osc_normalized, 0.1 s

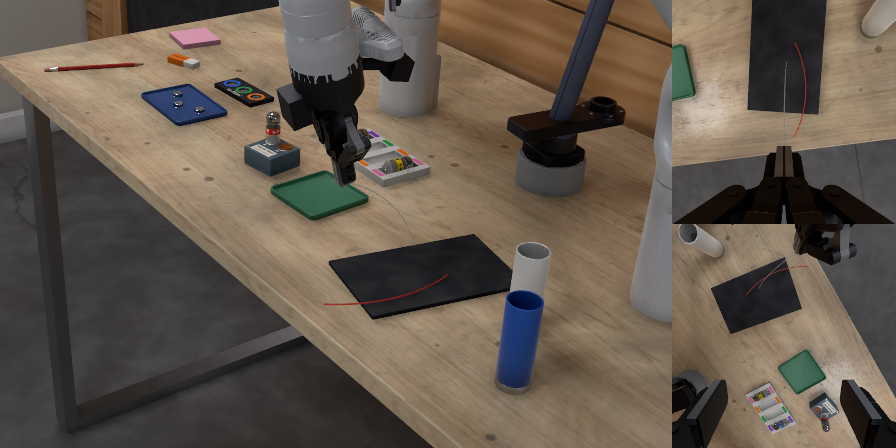R 376 53 334, -5 12 -99, 92 -39 -9, 85. L 447 181 193, -26 -12 -96, 0 99 -13, 0. Camera 963 1149 731, -41 -77 -49, -89 45 4

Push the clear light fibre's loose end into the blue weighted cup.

[0.000, 0.000, 0.000, 0.000, 0.000, 0.000, -1.00, -0.009, 0.009, 0.025, 0.017, -0.022, 0.028, 0.99]
